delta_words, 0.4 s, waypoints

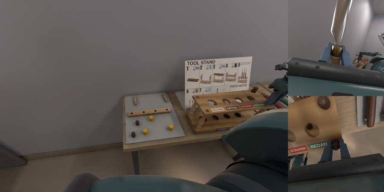R 590 390 394, -1 100 2, 99 0 14, 20. L -439 20 50, 55 -32 77, 81 -1 -59, 26. Base. Head -25 42. Camera 526, 0 67 74, 100 0 0

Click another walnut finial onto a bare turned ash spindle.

R down 12 tipaway 0 close 20 L right 1 up 1 tipaway 0 close 26 B500500500
